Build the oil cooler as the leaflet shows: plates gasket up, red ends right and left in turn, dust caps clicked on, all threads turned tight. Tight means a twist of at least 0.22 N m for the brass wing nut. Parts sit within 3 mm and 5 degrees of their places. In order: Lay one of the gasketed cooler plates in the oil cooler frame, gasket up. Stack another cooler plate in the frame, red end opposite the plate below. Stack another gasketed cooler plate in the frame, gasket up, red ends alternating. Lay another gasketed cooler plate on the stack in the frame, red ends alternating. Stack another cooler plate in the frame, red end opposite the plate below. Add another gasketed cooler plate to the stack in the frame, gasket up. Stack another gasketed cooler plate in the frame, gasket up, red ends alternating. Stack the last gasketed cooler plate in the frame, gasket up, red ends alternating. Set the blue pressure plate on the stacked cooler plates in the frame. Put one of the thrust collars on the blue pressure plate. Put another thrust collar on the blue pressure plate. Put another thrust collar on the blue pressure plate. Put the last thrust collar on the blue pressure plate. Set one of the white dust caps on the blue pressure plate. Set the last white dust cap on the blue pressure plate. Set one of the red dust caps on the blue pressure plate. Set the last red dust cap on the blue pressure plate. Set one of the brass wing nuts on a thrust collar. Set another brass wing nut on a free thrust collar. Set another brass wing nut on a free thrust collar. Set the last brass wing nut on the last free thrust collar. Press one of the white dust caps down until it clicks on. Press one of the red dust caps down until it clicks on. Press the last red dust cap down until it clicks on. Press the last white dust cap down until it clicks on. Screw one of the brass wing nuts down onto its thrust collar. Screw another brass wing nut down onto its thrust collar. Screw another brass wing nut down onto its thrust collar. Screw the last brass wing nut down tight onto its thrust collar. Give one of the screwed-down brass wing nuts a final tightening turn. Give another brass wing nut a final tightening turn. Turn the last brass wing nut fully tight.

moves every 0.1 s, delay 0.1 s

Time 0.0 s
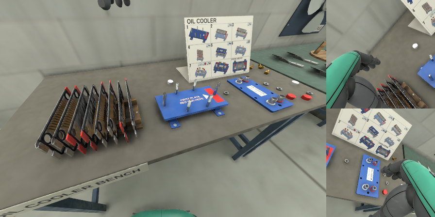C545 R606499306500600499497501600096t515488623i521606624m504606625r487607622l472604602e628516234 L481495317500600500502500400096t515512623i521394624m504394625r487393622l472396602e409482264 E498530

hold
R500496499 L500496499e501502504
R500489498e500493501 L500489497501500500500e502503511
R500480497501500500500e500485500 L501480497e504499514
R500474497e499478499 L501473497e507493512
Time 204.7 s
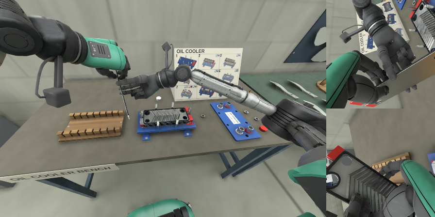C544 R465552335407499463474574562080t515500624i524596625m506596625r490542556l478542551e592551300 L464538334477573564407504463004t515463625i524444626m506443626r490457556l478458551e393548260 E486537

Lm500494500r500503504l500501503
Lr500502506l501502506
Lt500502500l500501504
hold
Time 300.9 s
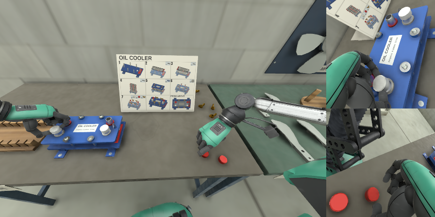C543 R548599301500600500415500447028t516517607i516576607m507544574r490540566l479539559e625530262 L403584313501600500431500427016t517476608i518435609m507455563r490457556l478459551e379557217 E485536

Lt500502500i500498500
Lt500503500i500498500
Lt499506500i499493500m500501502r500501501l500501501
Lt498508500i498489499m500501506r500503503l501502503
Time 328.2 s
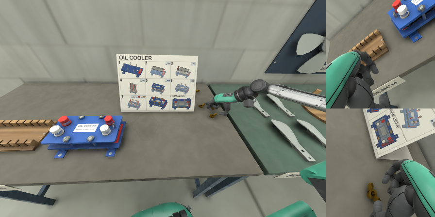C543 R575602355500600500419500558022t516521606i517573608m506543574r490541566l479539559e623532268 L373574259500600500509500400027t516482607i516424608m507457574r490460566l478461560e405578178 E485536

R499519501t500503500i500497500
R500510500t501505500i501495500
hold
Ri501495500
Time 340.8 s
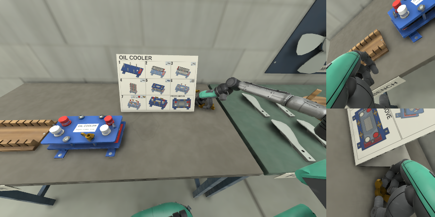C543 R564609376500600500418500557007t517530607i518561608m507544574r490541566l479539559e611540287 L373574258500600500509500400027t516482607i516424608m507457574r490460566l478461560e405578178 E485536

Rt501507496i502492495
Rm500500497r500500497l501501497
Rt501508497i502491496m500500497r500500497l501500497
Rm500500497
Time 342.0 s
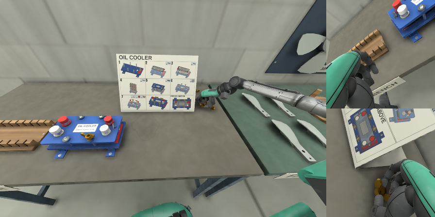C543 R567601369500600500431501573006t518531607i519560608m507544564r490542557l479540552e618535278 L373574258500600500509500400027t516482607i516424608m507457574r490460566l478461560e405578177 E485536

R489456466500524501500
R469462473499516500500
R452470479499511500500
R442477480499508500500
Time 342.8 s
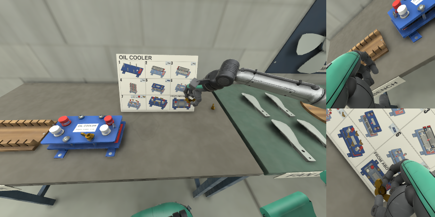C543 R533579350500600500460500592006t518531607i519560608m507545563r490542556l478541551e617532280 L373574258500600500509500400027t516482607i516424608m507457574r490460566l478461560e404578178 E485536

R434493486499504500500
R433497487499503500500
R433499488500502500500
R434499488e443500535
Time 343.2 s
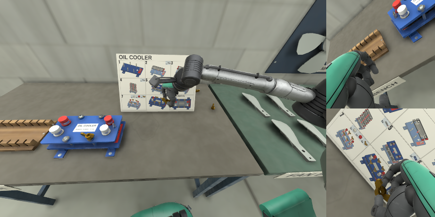C543 R502576344500600500465500594006t518531607i519560608m507545563r490542556l478541551e595534303 L373574258499600500509500400027t516482607i516424608m507457574r490460566l478461560e404578178 E485536

R434499488500501500500e439498530
R433499488500502501500e437498524
R433500488e434500517
R433499488501501501500e434499511
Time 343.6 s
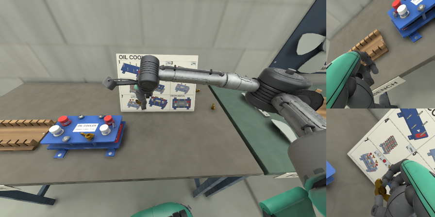C543 R474576339500600499467501595006t518531607i519560608m507545563r490542556l478541551e568533313 L373574258500600500509500400027t516482607i516424608m507457574r490460566l478461560e405578178 E485536

R435499488501502500500e434498505
R439500489e438499499
R445498490500501501500e445498494
R454499491500501501500e454498491
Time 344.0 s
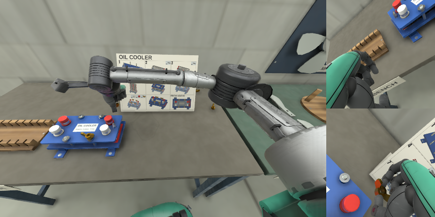C543 R448576335500600499470501595006t518531607i519560608m507545563r490542556l478541551e542532313 L373574258500600500509500400027t516482607i516424608m507457574r490460566l478461560e405578178 E485536

R464501493
R477505497
R488511499
R496513500
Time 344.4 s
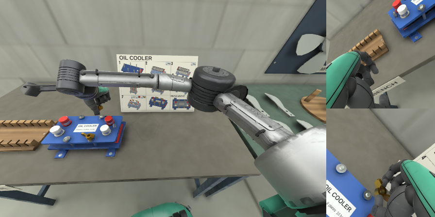C543 R437578333500600500470500595006t518531607i519560608m507545563r490542556l478541551e531534311 L373575259500600500509500400027t516482607i516424608m507457574r490460566l478461560e405578178 E485536

R500512500
R501509500
R500507500
hold
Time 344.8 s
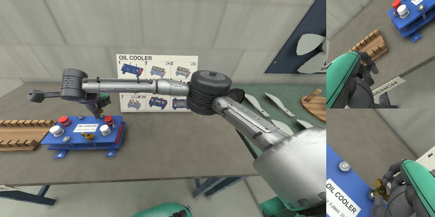C543 R437583333500600500470500595006t518531607i519560608m507545563r490542556l478541551e531536310 L372575259500600500509500400027t516482607i516424608m507457574r490460566l478461560e405578178 E485536

hold
hold
R501501500
R501504500
R501505500
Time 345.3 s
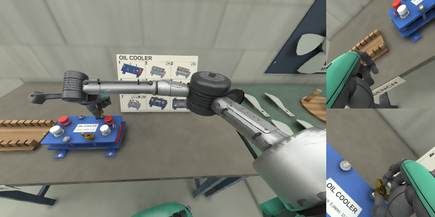C543 R437584333500600500470500595006t518531607i519560608m507545563r490542556l478541551e531536310 L372575259500600500509500400027t516482607i516424608m507457574r490460566l478461560e405578178 E485536

R501505500
R501505500
R500504500
R500504500
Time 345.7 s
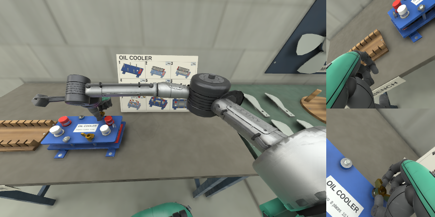C543 R437586333500600500470500595006t518531607i519560608m507545563r490542556l478541551e531538310 L372575259500600500509500400027t516482607i516424608m507457574r490460566l478461560e405578178 E485536

R500504500500503500500m500500499r500501500l500501499
R500503500500513500500t500508496i501491496
R500503499500524500500e479498492
R500503499500531500500
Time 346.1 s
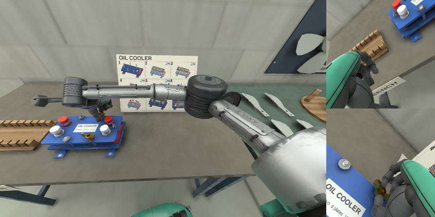C543 R437587333499600500487500599006t518531607i518560608m507545562r490543556l478542551e527538309 L372575259499600500509500400027t516482607i516424608m507457574r490460566l478461560e404578178 E485536

R501503499500534500500
R501503499499534500500
R501503499499530499500e471497483
R501500499499519499500
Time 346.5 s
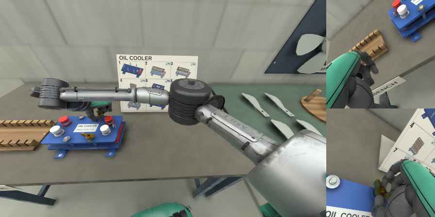C543 R437587333499600500532500595006t517531607i518560608m507545562r490543556l478542551e515537303 L372575259500600500509500400027t516482607i516424608m507457574r490460566l478461560e405578178 E485536

R501498500e492492496
R501498500500502500500e498494500
hold
hold
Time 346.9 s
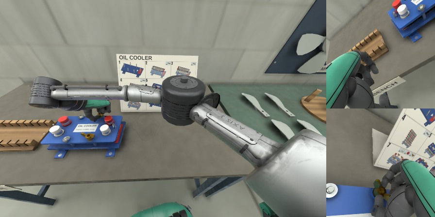C543 R437586332500600500539500592006t518531607i518560608m507545562r490543556l478542551e513535301 L373574258500600500509500400027t516482607i516424608m507457574r490460566l478461560e405578178 E485536

hold
R501497500
R501496500
hold
R500496500
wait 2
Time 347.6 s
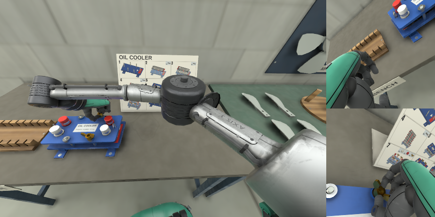C543 R437586332500600500539500592006t518531607i518560609m507545562r490543556l478542551e513535301 L373574258500600500509500400027t516482607i516424608m507457574r490460566l478461560e405578178 E485536

R501498500t501506497i502493496
R501500500t500502499i500498499
Rt500499500i500501500
Rt500499500i499502500
R500497500t500498500i500502500
R500494500t500497499i500503499
R500488500t499494499i499507500m500499502r500499501l500499501
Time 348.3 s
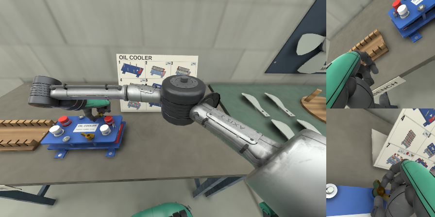C543 R437585333500600500539500592009t518529608i518562609m507545562r490543556l478542551e513534301 L373574258500600500509500400027t516482607i516424608m507457574r490460566l478461560e405578178 E485536

R504482501500498500500t499490500i499510499m500499506r500500503
R520475505501490500500t499494500m500500507r500499504l501498505e529478518
R540473511502480500500t500498499m500500506r500497504l501499504e557474530
R557481516502473500500m500500506r500498506l501499506e581482532
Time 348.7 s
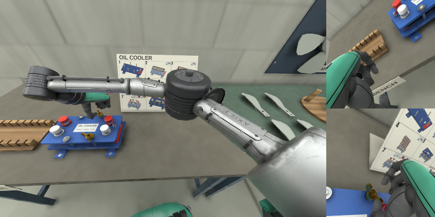C543 R443577334500600502530498595022t517520607i517572608m507544568r490542559l478540554e525527308 L373575259500600500509500400027t516482607i516424608m507457574r490460566l478461560e405578178 E485536

R566492518502469500500e593494525
R568498518502468499500m500499503r500500504l500499504e597504513
R568500517503467498500l500500502e596507499
R567500517503467499500m500500501e595506485
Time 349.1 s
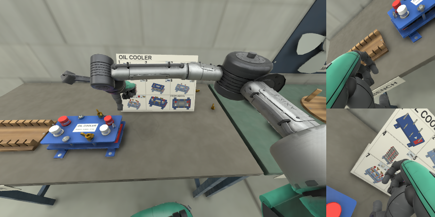C543 R469573341499600505486495599021t517522606i517572608m507544573r490540565l478539559e564527314 L373574258500600500509500400027t516482607i516424608m507457574r490460566l478461560e404578178 E485536

R568499518503467499500r500500501e592505472
R569499519503467499500l501500500e584505462
R568500519503468499500e571504457
R565501518502469498500
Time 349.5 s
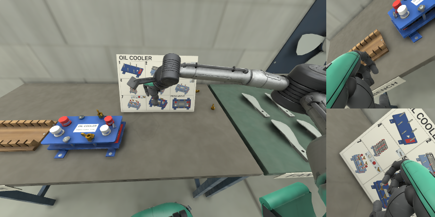C543 R497573349497600509441491581021t517522606i517572608m507544574r490540566l479539559e599529300 L372575259500600500509500400027t516482607i516424608m507457574r490460566l478461560e404578178 E485536

R563500518503470498500
R562501518504470498500
R561501517504470498500
R561505517504470497500
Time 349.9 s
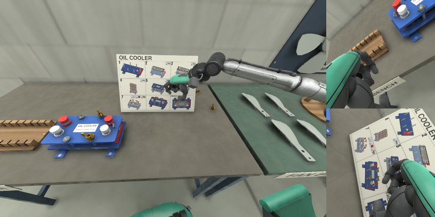C543 R524574356495599512413490548021t517522606i517572608m507544574r490540566l479539559e613531286 L372575258500600500509500400027t516482607i516424608m507457574r490460566l478461560e405578178 E485536

R562512517504469497500
R561520517504469497500
R560525517505469496500
R559529516505470496500e490505513
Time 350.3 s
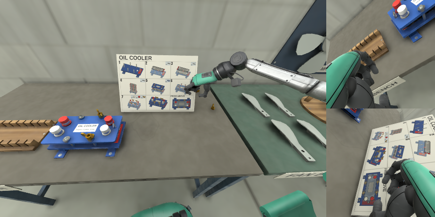C543 R549580363493599515401491507021t517522606i517572608m507544574r490540566l479539559e614534284 L372575258500600500509500400027t516482607i516424608m507457574r490460566l478461560e405578178 E485536

R558530516505470496500e484505520
R553528515504473496500
R547525513504476496500
R534522509503483496500
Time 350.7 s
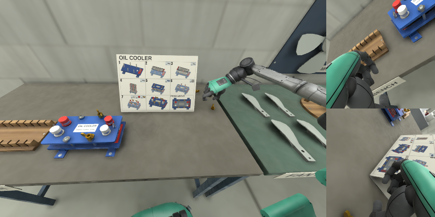C543 R573591370490598518406496467021t517522606i517572608m507544574r490540566l479539559e606537293 L372575258500600500509500400027t516482607i516424608m507457574r490460566l478461560e405578178 E485536

R519520505502490497500
R508514503501495498500
R503506501
hold
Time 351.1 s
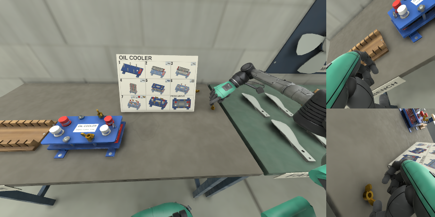C543 R581598372490598519411499454021t517522606i517572608m507544574r490540566l479539559e602539296 L372575258500600500509500400027t516482607i516424608m507457574r490460566l478461560e405578178 E485536

R500500500500500499500
hold
R499505501
R498514503
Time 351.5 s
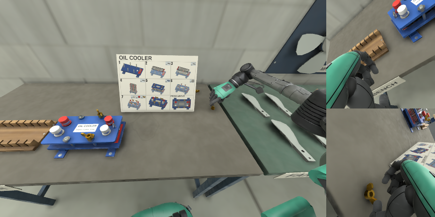C543 R581599372490598519411500454021t517522606i517572608m507544574r490540566l479539559e602539297 L372575259500600500509500400027t516482607i516424608m507457574r490460566l478461560e405578178 E485536

R498519503
R498519502
R499516501500500499500
R499513501i500499500
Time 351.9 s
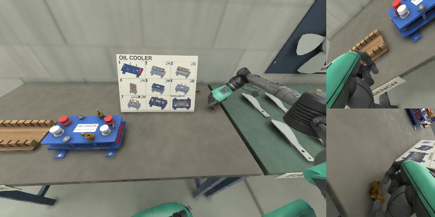C543 R580606373491598519411500454021t517522606i517572608m507544574r490540566l479539559e599542299 L372575258500600500509500400027t516482607i516424608m507457574r490460566l478461560e405578178 E485536

R500508500t500505500i500495500
hold
Ri500495500
Ri500495500
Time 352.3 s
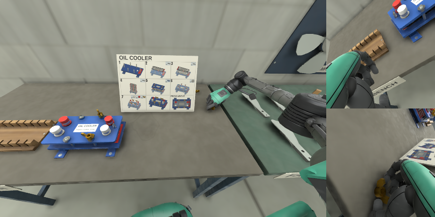C543 R580609373491598519411501454015t517525606i517568607m507544574r490540566l479539559e598543299 L373575259500600500509500400027t516482607i516424608m507457574r490460566l478461560e405578178 E485536

Rt500501500
Rt500502500i500496501
Rt500503500i500496501
Rt500504500i500496501
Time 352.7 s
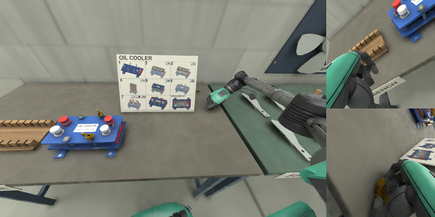C543 R580609373491598519411501454012t517527606i518564607m507544574r490540566l479539559e598543299 L373575259500600500509500400027t516482607i516424608m507457574r490460566l478461560e405578178 E485536

Rt501504500i501496501
Rt501499500i500500501
Rt501502499i501497499m500500499r500500499l500500499
Rt501505497i501494497m500500497r500500497l500500497
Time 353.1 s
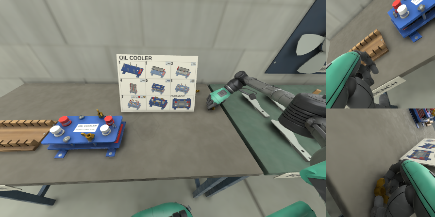C543 R580609373491598519411501454008t518529607i518561608m507544574r490540566l479539559e598543299 L373575259500600500509500400027t516482607i516424608m507457574r490460566l478461560e405578178 E485536

Rt500508496i501493496
Rm500500497r500500497
Rt500508497i501492497m500500497r500500497l501501498
Rm500500497l501501498
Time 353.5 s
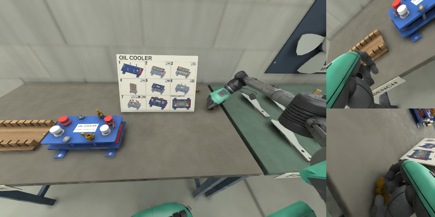C543 R580609373491598519411501454006t517531606i518561607m507544571r490540563l479539557e598543299 L372575259500600500509500400027t516482607i516424608m507457574r490460566l478461560e405578178 E485536

Rt501507497m500500497r500500497l501501498
Rm500500497r500500497l500500498
hold
Rm500500497r500501497l500500498
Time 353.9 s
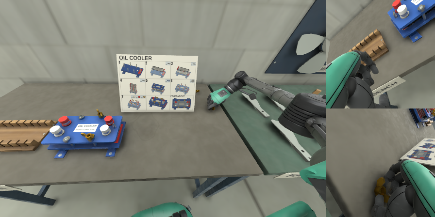C543 R580609373491598519411501454006t517532606i518561607m507544566r490540559l479540554e598543299 L372575259500600500509500400027t516482607i516424608m507457574r490460566l478461560e405578178 E485536

R500499500
R500495500
R497476500i502491496m500501498r500501499l500501499
R493450499500501500500e514478493
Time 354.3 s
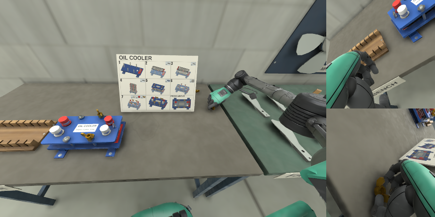C543 R580605373491598519411501454006t518532606i518561608m507544564r490541557l479541552e599542298 L372575258500600500509500400027t516482607i516424608m507457574r490460566l478461560e404578178 E485536

R489435496500502500500e516474492
R485435494r499501499l500501499e512478492
R476446494500503500500e509484493
R465461492499504500500e507489494
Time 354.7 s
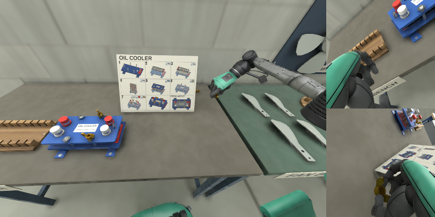C543 R573580371492598519410501457006t518532606i519561608m507545563r490542556l478542551e605532295 L372575259500600500509500400027t516482607i516424608m507457574r490460566l478461560e405578178 E485536

R452477488499506501500e507494494
R441489485499507501500e505498495
R435496483500508501500e501499500
R432500483500508500500e497500503
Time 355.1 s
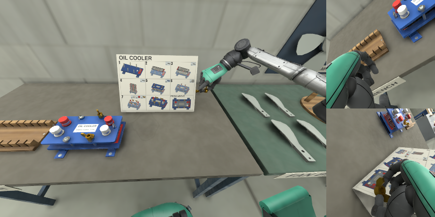C543 R550573366494598519406501466006t518532606i519561608m507545563r490542556l478542551e607531293 L372575259500600500509500400027t516482607i516424608m507457574r490460566l478461560e404578178 E485536

R431500483500508500500e492500508
R431501483500508501500e489500510
R431501483500508501500e484498514
R431500483500508501500e478497518
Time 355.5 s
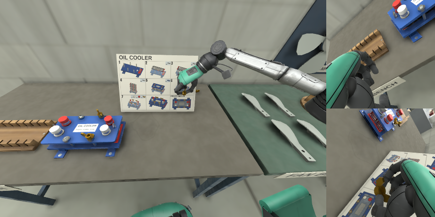C543 R521574359497598519403501477006t518532606i519561608m507545563r490542556l478542551e602530297 L372574258500600500509500400027t516482607i516424608m507457574r490460566l478461560e404578178 E485536

R431500483500508501500e473497520
R431500483500509501500e470495520
R431501483500509501500e464494521
R432501484501508500500e458492521
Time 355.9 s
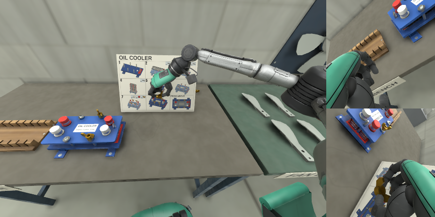C543 R493574351499598519401501489006t518532606i519561608m507545563r490542556l478542551e589528306 L373574258500600500509500400027t516482607i516424608m507457574r490460566l478461560e404578178 E485536

R431501484501508500500e454491519
R431501483501508501500e449492517
R431502483501509501500e446492513
R431502483501509500500e440492509
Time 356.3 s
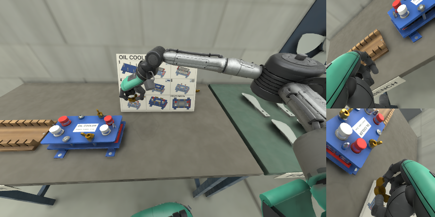C543 R464574344501598519400501501006t518532606i519561608m507545563r490542556l478542551e568524313 L373574258500600500509500400027t516482607i516424608m507457574r490460566l478461560e404578178 E485536

R431503483501508500500e437493504
R431504483501508501500e436494498
R434504485501508501500
R438503486501508501500
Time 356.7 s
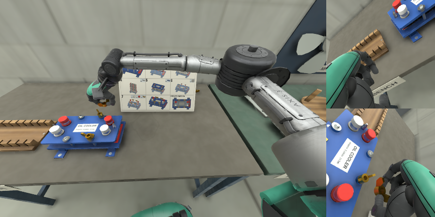C543 R436576338504598519401501513006t518532606i519561608m507545563r490542556l478542551e541522313 L373575259499600500509500400027t516482607i516424608m507457574r490460566l478461560e405578178 E485536

R447505487501507500500
R455503489501506501500e454509484
R468506493501504501500e468512487
R482511497e481515492
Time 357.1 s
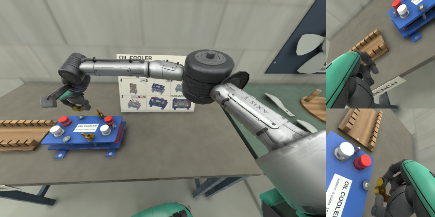C543 R417577333505598519402501521006t518532606i519561608m507545563r490542556l478542551e522525307 L373575258500600500509500400027t516482607i516424608m507457574r490460566l478461560e405578178 E485536

R492513500501501500500e491515496
R498513500e497514499
R500512500
R501508501
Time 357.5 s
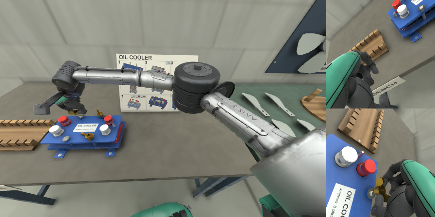C543 R415582332505598520402501522006t518532606i519561608m507545563r490542556l478542551e520529306 L373574258500600500509500400027t516482607i516424608m507457574r490460566l478461560e404578178 E485536

R501505500t500506498i501490495r500501500
R500502500
R500500500
hold
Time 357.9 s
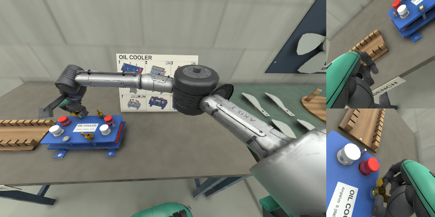C543 R415584333505598520402501522006t517532607i518561608m507545563r490543556l478542551e520531306 L373574258500600500509500400027t516482607i516424608m507457574r490460566l478461560e404578178 E485536

hold
R500500501
R501501503
R501502503
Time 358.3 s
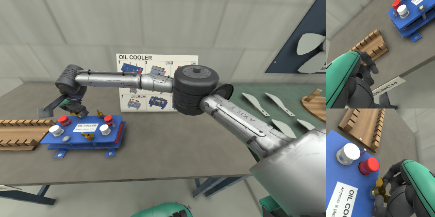C543 R415584333505598520402501522006t517531607i518560608m507545563r490543556l478542551e520531306 L373574258500600500509500400027t516482607i516424608m507457574r490460566l478461560e404578178 E485536

R501503502
R500504500
R500504499
R500503499500508500500
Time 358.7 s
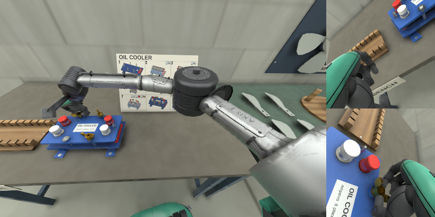C543 R415586334505598520402501522006t517531607i518560607m507545563r490543556l478542551e520532306 L373574258500600500509500400027t516482607i516424608m507457574r490460566l478461560e404578178 E485536

R501501499500520500500e494503496
R501501499500529500500
R501501499500533500500
R501501499500534500500e480503487
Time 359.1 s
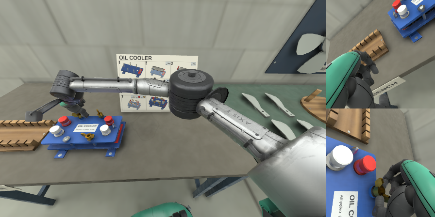C543 R416586334512598517416501555006t516531607i518559607m507545563r490543556l478542551e515532303 L372575258500600500509500400027t516482607i516424608m507457574r490460566l478461560e404578178 E485536

R501501499500533500500t503507496i502492496
R501500499500524500500
R500497498500512500500
R499496498
